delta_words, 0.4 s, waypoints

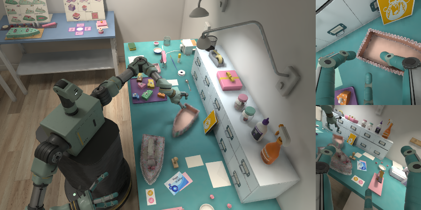R -178 1030 353, 88 7 48, 47 12 -88, 142, tips 0 -82 147, 71 41 147, -71 41 147. L 216 1153 1012, 58 80 19, 26 4 -97, 59, tips 0 37 146, 33 -19 147, -33 -19 146. Base. Camera 1304, 3 76 65, 100 -3 0

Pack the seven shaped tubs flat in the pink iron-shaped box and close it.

R away 1 tipaway 0 L left 86 down 19 away 74 tipnear 2 ccw 8 tipleft 1 close 25t500490499i489506499m510505499 B500500500
